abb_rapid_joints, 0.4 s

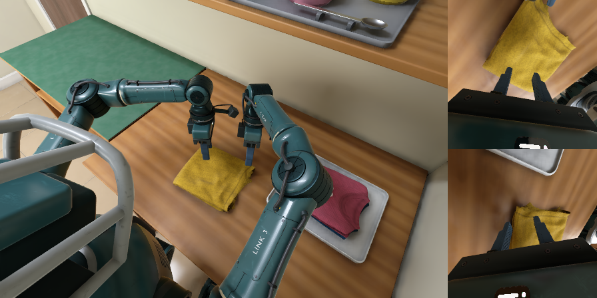R joints 111 6 -124 58 -47 94 110, 510 -86 871, -32 -10 -94, -88 -33 33, 46. L joints 99 21 -87 87 108 -93 2, 449 33 901, -14 -12 -98, -90 -41 18, 42. Torso joints 250. Base. Camera 105 -229 1492, 51 30 -81, 49 -87 -1
T_ROB_R: MoveAbsJ [111.1,6.4,-124.2,58.4,-47.0,94.4,110.1], vmax, fine, tool0;
T_ROB_R: g_MoveTo 45.7;
T_ROB_L: MoveAbsJ [98.8,21.2,-87.4,87.3,108.2,-93.2,2.1], vmax, fine, tool0;
T_ROB_L: g_MoveTo 42.3;
Set_torso [249.9];
Set_base [0.0,0.0,0.0];

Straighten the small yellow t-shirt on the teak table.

T_ROB_R: MoveAbsJ [108.6,2.5,-125.7,50.8,-43.7,98.9,119.1], vmax, fine, tool0;
T_ROB_L: MoveAbsJ [94.1,21.2,-86.2,75.7,111.0,-95.4,-21.2], vmax, fine, tool0;
T_ROB_L: g_MoveTo 45.3;
